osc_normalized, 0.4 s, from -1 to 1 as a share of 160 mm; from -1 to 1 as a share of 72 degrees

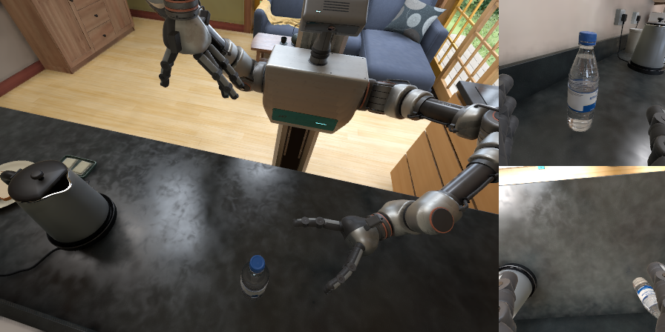R 483 -281 369, 0 0 -100, 0 100 0, 126, tips 0 -76 145, 23 102 129, 0 74 147, -23 102 129. L 707 65 154, 55 -83 -12, -83 -56 0, 126, tips 0 76 145, 23 -74 147, 0 -74 147, -23 -74 147. Camera 928 -48 677, -62 -13 -77, -25 97 4

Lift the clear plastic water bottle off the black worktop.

[0.000, 0.000, 0.000, 0.000, 0.000, 0.000, -1.00, 0.000, 0.000, 0.000, 0.000, 0.000, 0.000, 0.000, 0.000, 0.000, 0.000, 0.000, 0.000, 0.091, -0.114, -0.220, -0.071, -0.036, -0.147, -1.00, 0.000, 0.000, 0.000, 0.000, 0.000, 0.000, 0.000, 0.000, 0.000, 0.000, 0.000, 0.000]
